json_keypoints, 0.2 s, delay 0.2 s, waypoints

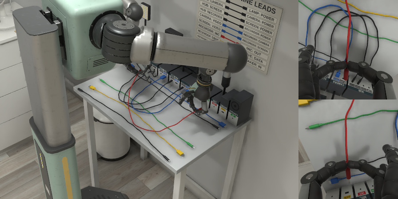R 470 -154 92, -11 7 -99, 0 100 7, 0, tips 0 -11 129, 23 78 145, 0 5 132, -23 78 145. L 377 176 128, 15 -5 -99, -45 89 -11, 0, tips 0 7 129, 23 -77 146, 0 -11 130, -23 -78 145. Base. Camera -411 -1146 1156, 43 67 -61, 85 -53 2
{"right": {"points": [483.3, -162.5, 210.6, 469.8, -163.5, 91.0, 469.8, -143.6, 92.5], "thumb": [0.0, -11.5, 129.3], "index": [23.0, 77.6, 145.2], "middle": [0.0, 5.3, 131.9], "ring": [-23.0, 77.6, 144.8]}, "left": {"points": [359.1, 181.1, 246.4, 372.2, 184.5, 126.7, 381.1, 166.7, 128.9], "thumb": [0.0, 6.7, 128.7], "index": [23.0, -77.5, 145.6], "middle": [0.0, -10.5, 130.5], "ring": [-23.0, -78.1, 145.2]}, "base": [0.0, 0.0, 0.000]}

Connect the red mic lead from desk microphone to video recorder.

{"right": {"points": [565.5, -133.1, 164.4, 548.7, -135.9, 45.2, 545.8, -115.4, 46.9], "thumb": [0.0, 1.0, 120.9], "index": [23.0, 76.9, 145.2], "middle": [0.0, -15.2, 116.4], "ring": [-23.0, 77.2, 144.7]}, "left": {"points": [435.5, 118.2, 218.9, 448.6, 118.0, 99.2, 453.7, 98.8, 101.4], "thumb": [0.0, -5.3, 120.7], "index": [23.0, -77.3, 145.5], "middle": [0.0, 8.5, 118.0], "ring": [-23.0, -77.1, 145.3]}, "base": [0.1, -0.1, -0.001]}
